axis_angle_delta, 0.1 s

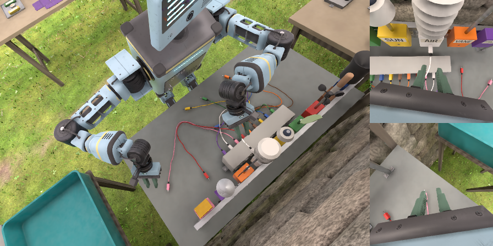R 443 -468 138, 38 -31 -87, -63 -78 0, 26. L 547 -41 228, 49 -10 -86, -22 -97 -1, 26. Base. Camera 681 -303 972, -40 14 -90, 61 78 -16

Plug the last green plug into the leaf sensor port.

right position: 0.0 0.0 0.0
left position: -5.8 0.7 -0.9; rotation: -0.01 0.04 -1.00 19.5
base: 0.0 0.0 0.0
